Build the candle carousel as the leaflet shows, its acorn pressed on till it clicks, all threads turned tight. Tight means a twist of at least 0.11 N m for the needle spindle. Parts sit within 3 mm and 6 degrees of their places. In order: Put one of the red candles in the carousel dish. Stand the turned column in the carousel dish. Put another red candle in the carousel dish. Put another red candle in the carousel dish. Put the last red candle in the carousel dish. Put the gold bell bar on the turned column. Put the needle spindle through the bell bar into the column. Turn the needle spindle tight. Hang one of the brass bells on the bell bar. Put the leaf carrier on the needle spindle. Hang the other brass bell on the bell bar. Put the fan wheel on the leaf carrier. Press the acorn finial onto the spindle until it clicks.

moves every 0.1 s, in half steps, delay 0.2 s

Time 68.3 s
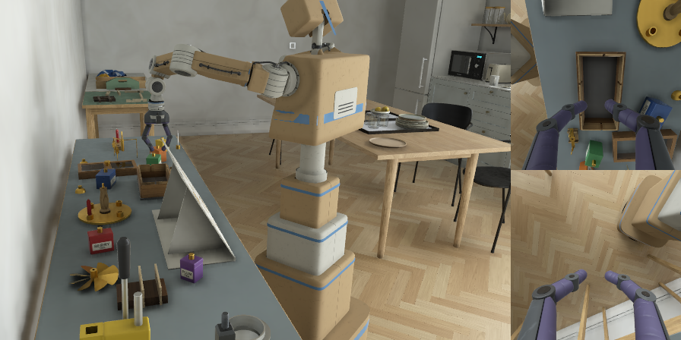C519 R545633833500600500474500403026t500478646i500521646e590542819 L413626677500600500405500468026t500522646i500479647e445540635

B496473493
B497483495
B499492498
B502499499
B505501498
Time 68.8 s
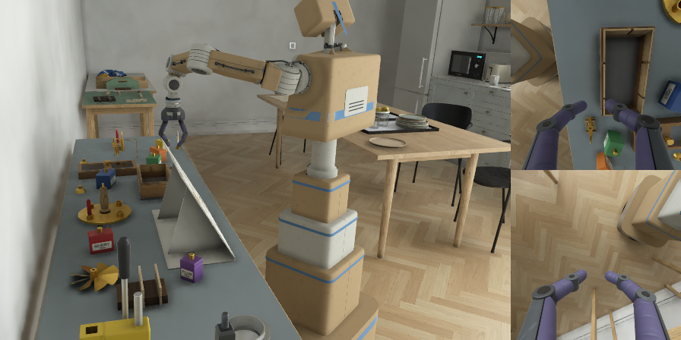C519 R559633845500600500472500404026t500478646i500521646e607542831 L424626692500600500404500470026t500522646i500479647e457541651

B509502497
B513502496
B516502494
B519503493
B523503492
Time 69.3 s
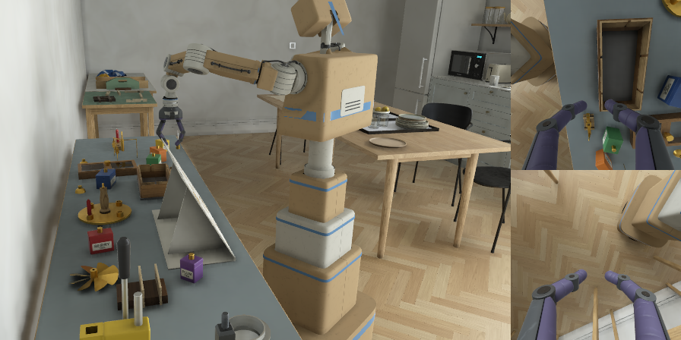C519 R557633848500600500471500404026t500478646i500521646e605543834 L419626697500600500404500472026t500522646i500479647e452541656

B526503490
B529504489
B532504488
B534504487
B537504485
